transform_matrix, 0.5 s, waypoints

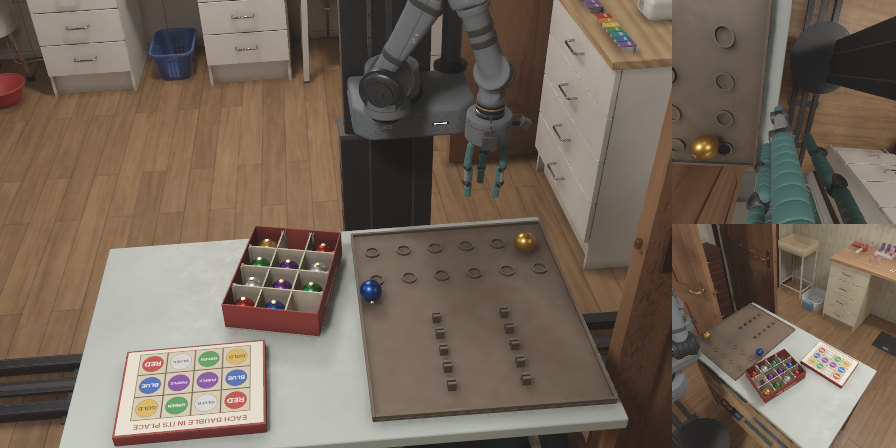R 303 180 95, -2 -2 -100, -63 -78 3, 58. Base. Camera 1796 -216 1164, -79 3 -61, 7 100 -4
matrix: 0.777 -0.630 -0.017 0.303 -0.630 -0.776 -0.020 0.180 -0.001 0.026 -1.000 0.095; gripper: 0.058
base: 0.000 0.000 0.000

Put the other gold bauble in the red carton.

matrix: 0.648 -0.748 -0.142 0.451 -0.759 -0.620 -0.197 0.263 0.059 0.236 -0.970 0.084
